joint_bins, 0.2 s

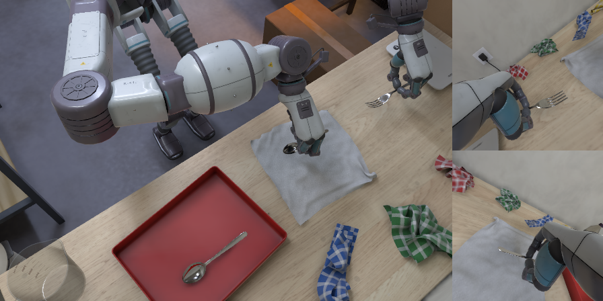R joints 136 31 -94 111 61 -92 96, 755 -11 917, 0 0 -100, 96 -28 0, 0, tips 24 46 133, 28 67 135, 9 55 78. L joints 130 67 -88 110 70 -66 42, 778 329 920, 1 0 -100, -99 10 -1, 0, tips 24 -47 133, 28 -67 135, 9 -56 79. Torso joints 277. Base. Camera 1067 -472 1790, -41 29 -87, 58 81 0

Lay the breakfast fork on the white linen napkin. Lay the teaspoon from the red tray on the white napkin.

126 119 126 123 127 128 133 0 128 128 128 128 128 128 128 128 128 127 128 127 127 128 130 126 0 128 128 128 128 128 128 128 128 128 130 128 128 128
